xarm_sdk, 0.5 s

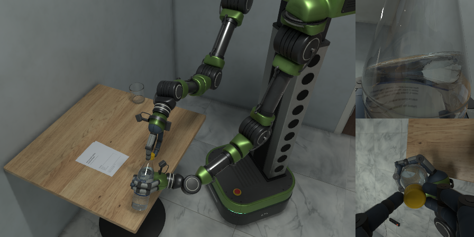R 655 285 231, 39 33 -86, -47 -73 -49, 25, tips 0 -23 146, 12 19 147, -12 20 147. L 743 335 153, 85 22 47, 36 -90 -23, 0, tips 0 0 138, 12 -3 133, -12 -3 133. Camera 764 980 1031, -22 -71 -67, -95 32 -3
right.set_servo_cartesian([654.5, 284.8, 231.1, -150.1, -7.5, -36.7])
right.set_gripper_position(171)
right.move_thumb(0.0, -23.1, 145.6)
right.move_index(11.5, 19.1, 146.7)
right.move_middle(-11.5, 19.8, 146.8)
left.set_servo_cartesian([742.6, 335.2, 152.8, -25.6, -58.3, -136.1])
left.set_gripper_position(0)
left.move_thumb(0.0, 0.2, 137.5)
left.move_index(11.5, -2.6, 132.8)
left.move_middle(-11.5, -2.5, 133.4)

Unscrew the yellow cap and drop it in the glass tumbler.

right.set_servo_cartesian([654.3, 284.7, 231.2, -150.1, -7.5, -36.7])
right.set_gripper_position(38)
right.move_thumb(0.0, 14.7, 124.7)
right.move_index(11.5, -10.2, 132.2)
right.move_middle(-11.5, -10.6, 132.3)
left.set_servo_cartesian([743.3, 335.1, 153.6, -25.9, -58.5, -135.8])
left.move_thumb(0.0, -25.0, 118.5)
left.move_index(11.5, 15.5, 119.2)
left.move_middle(-11.5, 15.6, 119.8)
